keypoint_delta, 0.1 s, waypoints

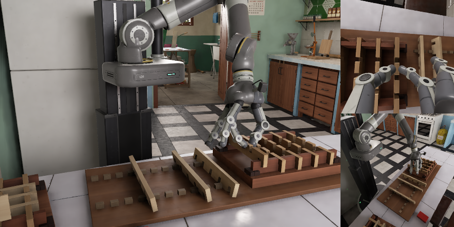R 223 310 852, 3 90 -43, -96 -10 -27, 5, tips 0 -16 174, 30 94 177, 0 12 177, -30 108 171. Base. Camera 415, 0 26 97, 100 0 0

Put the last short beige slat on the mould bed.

R499506499498499500507500503t500527485i500500500m500458473r500500500 B501500500
